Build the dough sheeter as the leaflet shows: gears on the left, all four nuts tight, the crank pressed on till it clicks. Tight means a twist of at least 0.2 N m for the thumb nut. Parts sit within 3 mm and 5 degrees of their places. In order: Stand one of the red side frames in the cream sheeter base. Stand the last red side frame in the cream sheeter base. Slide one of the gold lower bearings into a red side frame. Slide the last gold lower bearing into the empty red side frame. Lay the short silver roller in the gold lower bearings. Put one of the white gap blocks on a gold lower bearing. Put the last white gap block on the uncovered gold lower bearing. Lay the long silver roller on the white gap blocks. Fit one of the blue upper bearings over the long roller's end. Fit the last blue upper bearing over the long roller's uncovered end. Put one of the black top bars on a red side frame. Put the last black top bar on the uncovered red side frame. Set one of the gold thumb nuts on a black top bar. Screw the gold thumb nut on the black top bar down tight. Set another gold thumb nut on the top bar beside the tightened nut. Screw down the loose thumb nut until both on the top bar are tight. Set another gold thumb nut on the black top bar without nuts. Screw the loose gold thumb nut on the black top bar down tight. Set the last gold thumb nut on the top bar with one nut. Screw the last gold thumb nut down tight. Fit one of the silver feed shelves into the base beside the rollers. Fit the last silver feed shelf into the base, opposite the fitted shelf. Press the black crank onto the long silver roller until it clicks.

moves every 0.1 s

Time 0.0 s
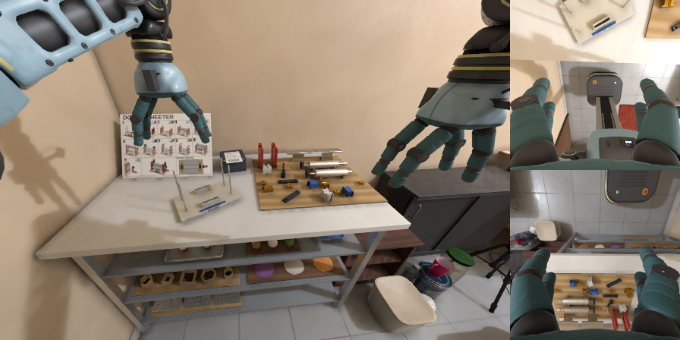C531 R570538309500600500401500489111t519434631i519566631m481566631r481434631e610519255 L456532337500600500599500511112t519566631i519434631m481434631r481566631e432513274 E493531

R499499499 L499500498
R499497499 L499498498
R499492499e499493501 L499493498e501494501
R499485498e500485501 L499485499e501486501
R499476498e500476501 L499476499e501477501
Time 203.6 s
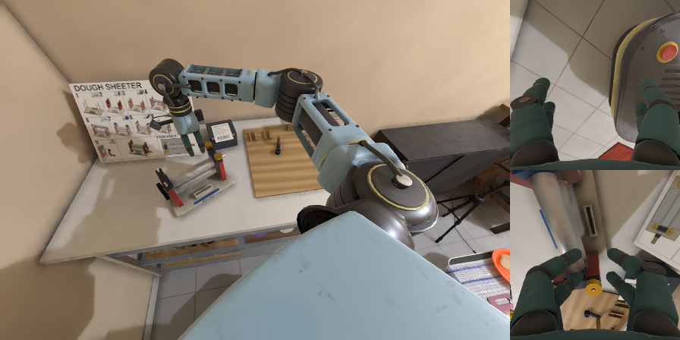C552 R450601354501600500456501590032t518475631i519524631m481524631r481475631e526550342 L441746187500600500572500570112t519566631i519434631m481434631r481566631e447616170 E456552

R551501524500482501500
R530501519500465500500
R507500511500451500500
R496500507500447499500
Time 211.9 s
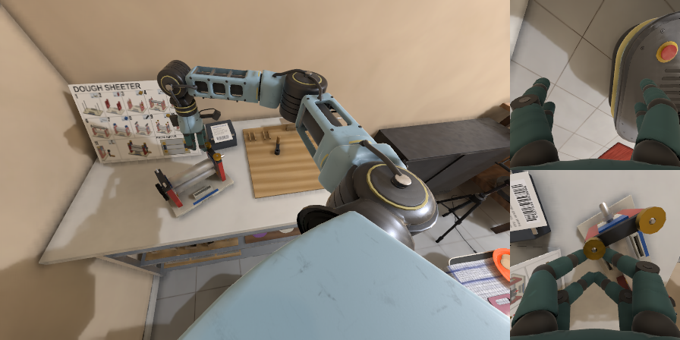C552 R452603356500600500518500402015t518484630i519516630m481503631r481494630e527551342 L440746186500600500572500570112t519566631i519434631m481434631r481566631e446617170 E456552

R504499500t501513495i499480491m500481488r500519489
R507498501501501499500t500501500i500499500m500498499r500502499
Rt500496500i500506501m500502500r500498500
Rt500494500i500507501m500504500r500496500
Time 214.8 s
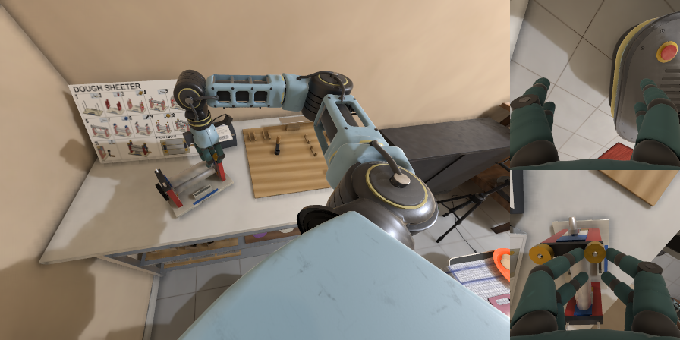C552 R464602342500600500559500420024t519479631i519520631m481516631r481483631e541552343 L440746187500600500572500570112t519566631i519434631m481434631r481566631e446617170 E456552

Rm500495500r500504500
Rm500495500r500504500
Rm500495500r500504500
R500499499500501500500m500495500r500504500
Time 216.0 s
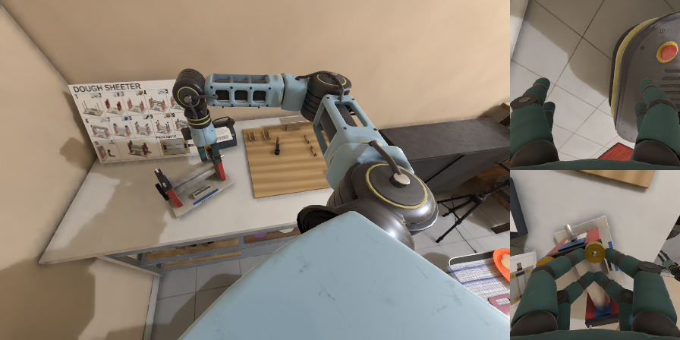C552 R463602343500600500535500406020t518482631i519519631m481505631r481493631e540552343 L440746186500600500572500570112t519566631i519434631m481434631r481566631e446617170 E456552

Rt500512495i500482493m500481489r500519490
Rt500520490i500469484m500469478r500531479
Rt500523489i500466481m500466475r500534476
R501499499i500466481r500533476
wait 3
R501499500501510500500
R501499502501518500500
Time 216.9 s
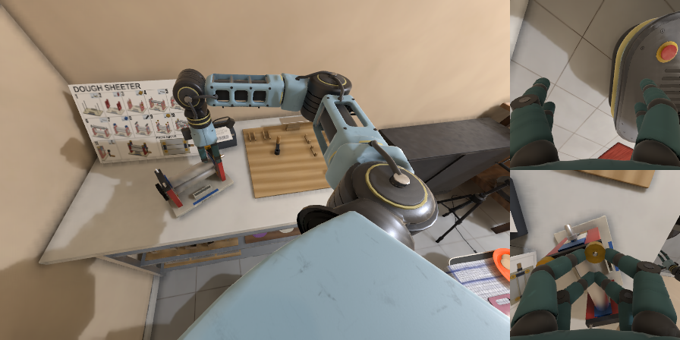C552 R464602343500600499535500406018t518483630i519518631m481504631r481494631e540552343 L440746186500600500572500570112t519566631i519434631m481434631r481566631e446617170 E456552

R501499502500518500500
hold
R501499500500505500500
hold
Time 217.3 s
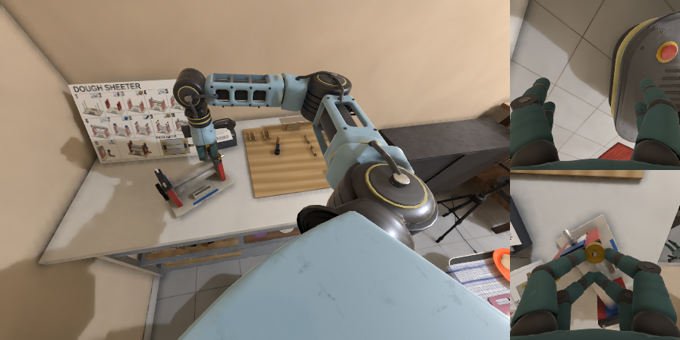C552 R464602344500600499520500402018t517483630i519518631m481504631r481494631e540552343 L440746186500600500572500570112t519566631i519434631m481434631r481566631e446617170 E456552

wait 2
Rt501511496i500481492m500482490r500518490
Rt500499500i500499500m500501500r500501500
Rt500498500i500502500m500502500r500498500
R501499499t500496500i500504500m500504500r500496500
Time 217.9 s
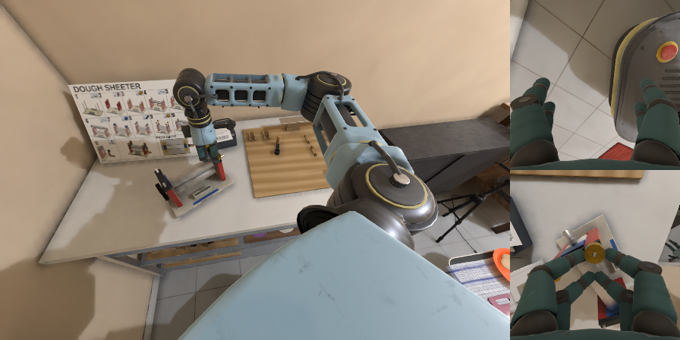C552 R463602344500600500519500402023t517480630i519520631m481507631r481492632e540552343 L440746186500600500572500570112t519566631i519434631m481434631r481566631e446617170 E456552

Rt501490500i500510500m500514500r500485500
R501497499t501488501i500511500m500519500r500483500
R507485499500498500500t501495501i500505500
R516474500500494500500t501502500i500499500r500492499
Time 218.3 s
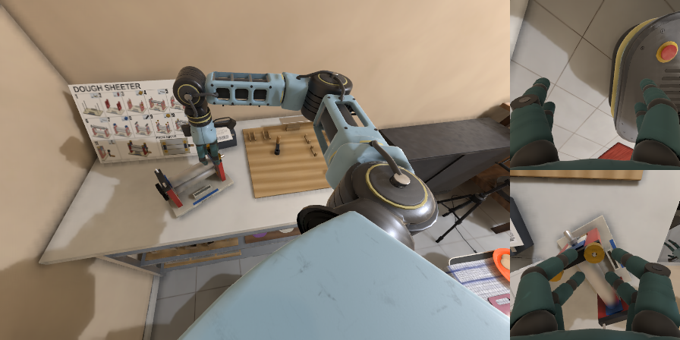C552 R464600344500600500520500402041t518471631i519529631m481524632r481476632e540552343 L440746186500600500572500570112t519566631i519434631m481434631r481566631e446617170 E456552

R535478501500486500500
R554491502500477500500t500501500i500499500m500504500r500496500
R568506502500470500500t500499500i500501500
R574515503500467499500
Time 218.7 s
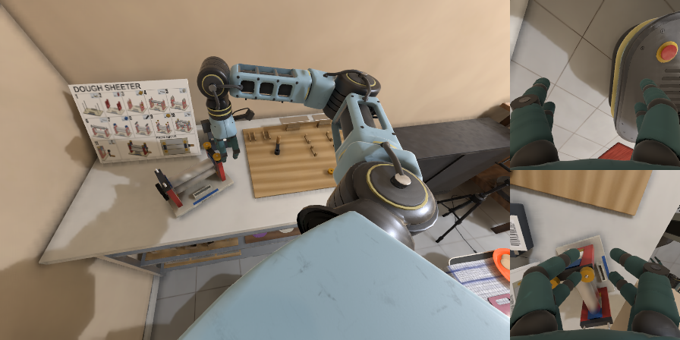C552 R477597344499600500538500407037t519473631i519527631m481527631r481473631e554551341 L440746187500600500572500570112t519566631i519434631m481434631r481566631e446617170 E456552

R576519502500465499500t500499500
R576521502500464499500
R576522502500464499500
R576522502500464499500
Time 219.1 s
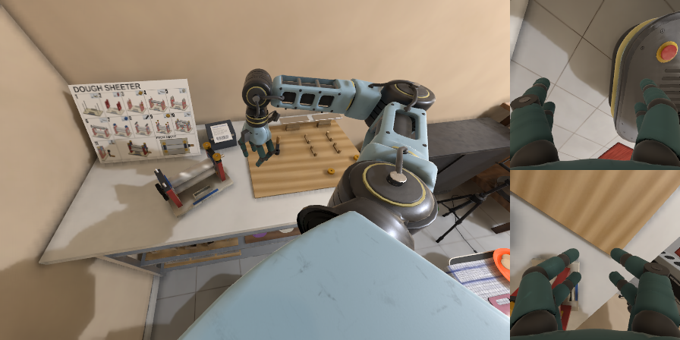C552 R500603345499600500570501428039t519472631i519528631m481528631r481472631e576552331 L440746186500600500572500570112t519566631i519434631m481434631r481566631e445617170 E456552

R576522502500464499500
R576522502500465499500e553497446
R575521502500465499500e547497442
R575521501500465499500e539497441
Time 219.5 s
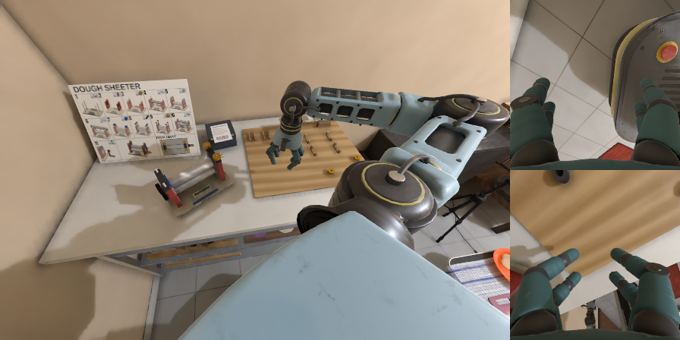C552 R524610347499600500591501459039t519472631i519528631m481528631r481472631e593551315 L440746187500600500572500570112t519566631i519434631m481434631r481566631e445617170 E456552

R574521501500464499500e533495441
R574521502501464499500e526494444
R575521502501464499500e519493448
R575521503501465499500e515493452
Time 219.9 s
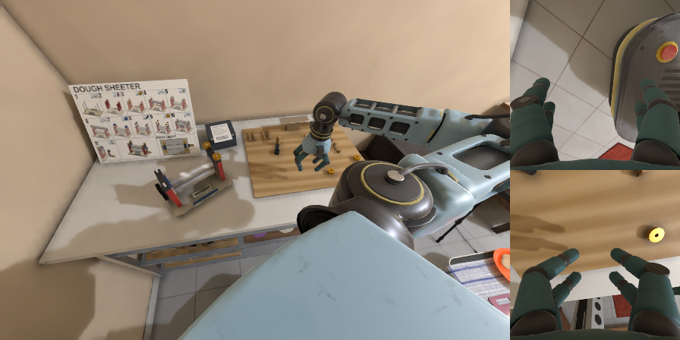C552 R547617348499600500600501497039t519472631i519528631m481528631r481472631e603549296 L440746187500600500572500570112t519566631i519434631m481434631r481566631e445617170 E456552

R573521502500466499500e511493458
R569520502500468499500e507495466
R561517502500474499500
R550514501501480499500
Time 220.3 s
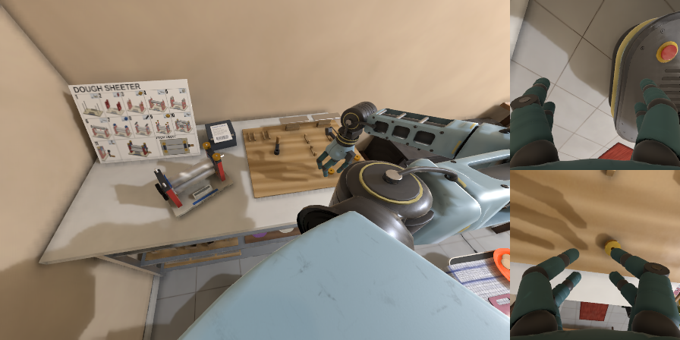C552 R571624348499600500594501534039t519472631i519528631m481528631r481472631e605547285 L440746187500600500572500570112t519566631i519434631m481434631r481566631e445617170 E456552

R533509501
hold
hold
R501500499500499499500
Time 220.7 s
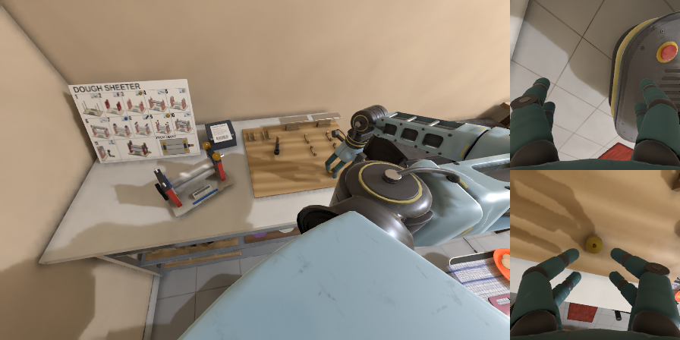C552 R578626349500600500591500541039t519472631i519528631m481528631r481472631e606547282 L440746187500600500572500570112t519566631i519434631m481434631r481566631e445617170 E456552

hold
hold
R498508500
R497516500
R497521500
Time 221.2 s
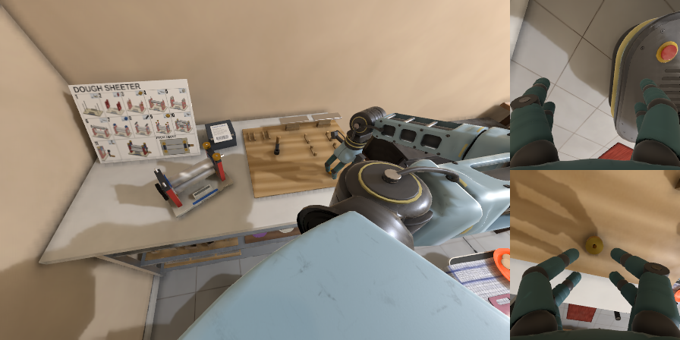C552 R578628349500600500591500541039t519472631i519528631m481528631r481472631e606547283 L440746187500600500572500570112t519566631i519434631m481434631r481566631e445617170 E456552

R498519500t500504500i500495500m500495500r500505500e500506505
R499512500t500506499i500490498m500490498r500510498e500505503
Rt500504500i500496500m500495500r500505500
Rt500504500i500496500m500495500r500505500
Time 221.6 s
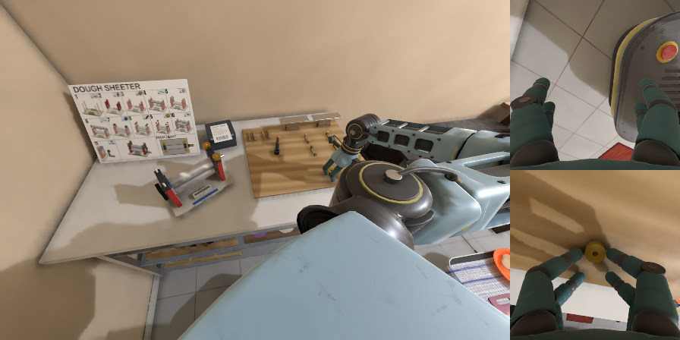C552 R577633349500600500591500541028t519477630i519522630m481522631r481479631e606548284 L440746187500600500572500570112t519566631i519434631m481434631r481566631e445617170 E456552

Rt500504501i500497501m500496501r500504501
Rt500504500i500496500m500495500r500504500
Rt500505500i500499500m500495500r500505500
Rt500500499i500501500m500494500r500505500
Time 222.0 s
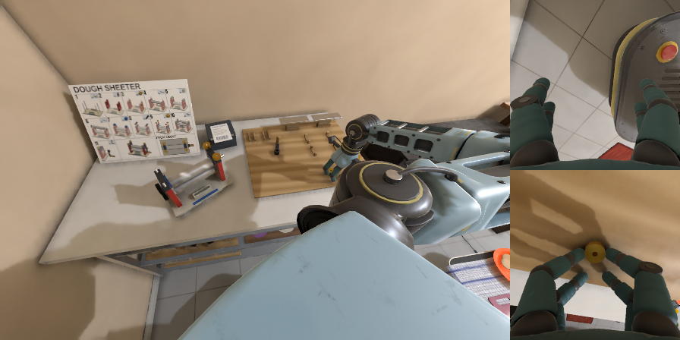C552 R577633349500600500591500541024t519480631i519520631m481517631r481483631e606548284 L440746187500600500572500570112t519566631i519434631m481434631r481566631e445617170 E456552

Rt500499500m500495500r500505500
Rm500495500r500505500
Rm500495500r500505500
Rm500495500r500505500
